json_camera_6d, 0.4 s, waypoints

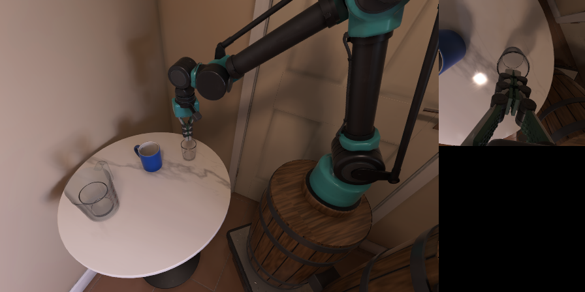R -122 -39 814, -6 71 70, 94 -20 28, 0. Camera 1391, 6 -71 -70
{"arm": {"position": [-0.122, -0.039, 0.814], "rotation": [-0.345, -0.674, 0.653, 0.937, -0.203, 0.285], "gripper": 0.000}}

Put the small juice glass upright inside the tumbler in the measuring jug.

{"arm": {"position": [-0.125, 0.009, 0.862], "rotation": [-0.345, -0.674, 0.653, 0.937, -0.204, 0.285], "gripper": 0.000}}
